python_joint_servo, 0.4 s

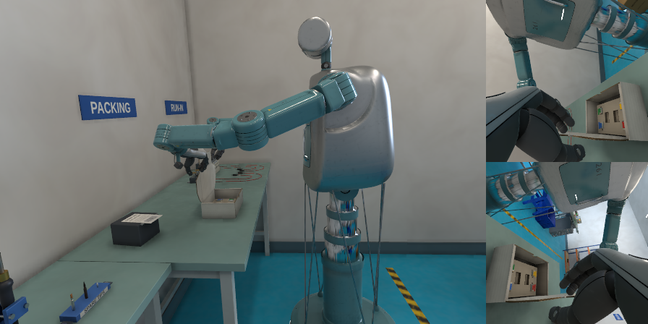R joints 71 27 -53 48 116 -94 -130, 557 -152 209, 25 54 -80, -73 65 21, 30, tips 15 24 124, 21 69 125, 4 69 125. L joints 72 29 -60 50 122 -90 -131, 555 151 209, 26 -54 -80, 72 66 -21, 30, tips 15 -24 124, 21 -69 125, 4 -69 125. Torso joints 342. Base. Camera 212 1194 421, 15 -97 -17, -99 -14 -6
right.servo_j([1.234, 0.470, -0.929, 0.836, 2.026, -1.632, -2.277])
right.gripper.move(0.030)
right.move_thumb(0.015, 0.024, 0.124)
right.move_index(0.021, 0.069, 0.125)
right.move_middle(0.004, 0.069, 0.125)
left.servo_j([1.260, 0.514, -1.045, 0.881, 2.132, -1.566, -2.282])
left.gripper.move(0.030)
left.move_thumb(0.015, -0.024, 0.124)
left.move_index(0.021, -0.069, 0.125)
left.move_middle(0.004, -0.069, 0.125)
torso.move(0.342)
base.move(0.000, 0.000, 0.000)

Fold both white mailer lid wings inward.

right.servo_j([1.167, 0.430, -0.928, 0.832, 1.995, -1.556, -2.311])
right.move_index(0.021, 0.069, 0.126)
right.move_middle(0.005, 0.069, 0.125)
left.servo_j([1.191, 0.476, -1.043, 0.881, 2.098, -1.484, -2.303])
